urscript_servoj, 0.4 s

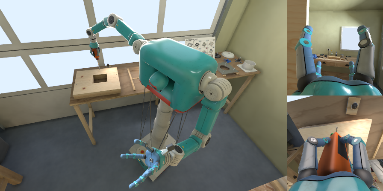R joints 19 111 -78 58 -33 58 17, 153 -828 241, 3 -3 -100, -19 98 -4, 35, tips 0 -24 122, 24 0 121, 0 24 121, -24 0 122. L joints 5 11 3 117 -81 10 -122, 515 280 419, 83 -24 51, -55 -52 65, 126, tips 0 73 123, 73 0 123, 0 -73 123, -73 0 123. Torso joints 616. Base. Camera 610 417 910, -47 -53 -70, -76 64 3
servoj([0.3232, 1.9452, -1.3619, 1.0179, -0.5710, 1.0139, 0.3018]) # right
rq_move(185) # right
set_thumb([0.000, -0.024, 0.122]) # right
set_index([0.024, 0.000, 0.121]) # right
set_middle([0.000, 0.024, 0.121]) # right
set_ring([-0.024, 0.000, 0.122]) # right
servoj([0.0914, 0.1865, 0.0585, 2.0411, -1.4104, 0.1818, -2.1209]) # left
rq_move(0) # left
set_thumb([0.000, 0.073, 0.123]) # left
set_index([0.073, 0.000, 0.123]) # left
set_middle([0.000, -0.073, 0.123]) # left
set_ring([-0.073, 0.000, 0.123]) # left
set_torso([0.616])
set_base([0.000, 0.000, 0.0000])

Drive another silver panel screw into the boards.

servoj([0.3243, 1.9367, -1.3591, 1.0062, -0.5725, 1.0274, 0.3016]) # right
rq_move(215) # right
set_thumb([0.000, 0.005, 0.104]) # right
set_index([-0.017, 0.000, 0.086]) # right
set_middle([0.001, -0.017, 0.087]) # right
set_ring([0.017, 0.000, 0.093]) # right
servoj([0.0921, 0.1886, 0.0562, 2.0414, -1.4126, 0.1791, -2.1186]) # left
set_base([0.000, 0.000, -0.0004])
